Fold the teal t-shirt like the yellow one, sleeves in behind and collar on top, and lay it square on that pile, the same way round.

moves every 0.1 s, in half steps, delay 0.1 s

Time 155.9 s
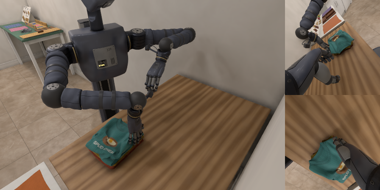C536 R470652400435558549545582465029t555604574i527643597m504653602r483645597l461621588e410591380 L505626444500600500557500582060t515490624i521416625m504416625r487415621l472413610e565587528

R510500492m500499501
R518498488m500501499
R522496486m500502497
R520494485503500499500m500503496
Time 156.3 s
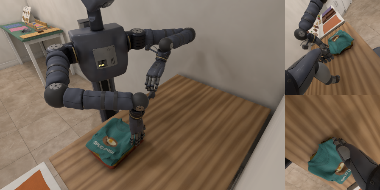C536 R472652398435557549545582465029t555604574i527643597m504652604r483645597l461621588e413592381 L505626444500600500557500582060t515490624i521416625m504416625r487415621l472413610e565587528

R516486484
R509476489m500501498
R504464491498500499500m500502497
R501456491e499470497
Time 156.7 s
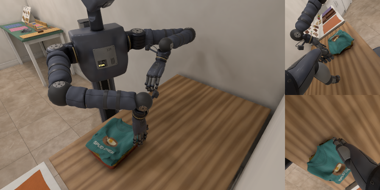C536 R475648395435557550545582466028t555604574i527643597m504651605r483645597l461621588e416591382 L505626444500600500557500582060t515490624i521416625m504416625r487415621l472413610e565587528

R500454493498500499500
R500454493498500499500l500499501
R499458490498500496500l499502497
R499462487498500496500
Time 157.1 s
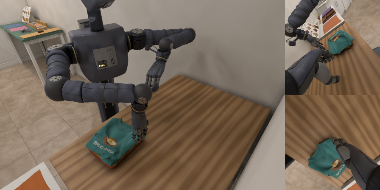C536 R476638393436559549547581464028t555604574i527643597m504651606r483645597l461620589e415585381 L505626444500600500557500582060t515490624i521416625m504416625r487415621l472413610e565587528

R497466486498500496500
R497466483496500495500
R493468481496500495500
R491468477496500495500
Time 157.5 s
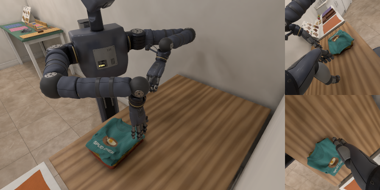C536 R475631390438562548550578462028t555604574i527643597m504651606r483645597l460621588e413581380 L505626444500600500557500582060t515490624i521416625m504416625r487415621l472413610e565587528

R490468476496500495500l500502497
R488468475496500495500
R487470472496500495500
R486472471496500495500e483478496
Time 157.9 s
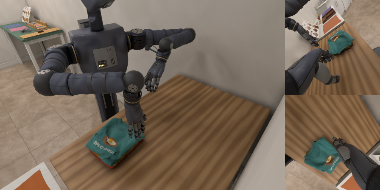C536 R473624385440566546553575460028t555604574i527643597m504651606r483645597l461620588e409577379 L505626444500600500557500582060t515490624i521416625m504416625r487415621l472413610e565587528

R485474468
R485476468498500496500
R485480473496498495500
R487484477
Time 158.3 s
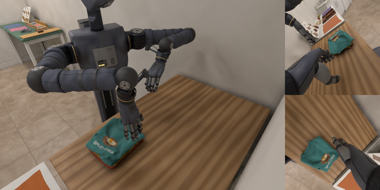C536 R470619378443569544555572458028t555604574i527643597m504651606r483645597l461620588e406573379 L505626444500600500557500582060t515490624i521416625m504416625r487415621l472413610e565587528

R490488483498500499500
R495492489
R497496493498500499500
hold
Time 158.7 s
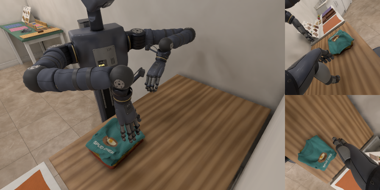C536 R468617374443570543556571458028t555604574i527643597m504651606r483645597l461620588e403572378 L505626444500600500557500582060t515490624i521416625m504416625r487415621l472413610e565587528

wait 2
L500498500t500508500i500492500m500492500r500492500l500493498
L503496499t500516500i500484500m500484500r500484500l500486495
L506490499t500521499i500480499m500479500r500480500l500485494
L508486498l500489495
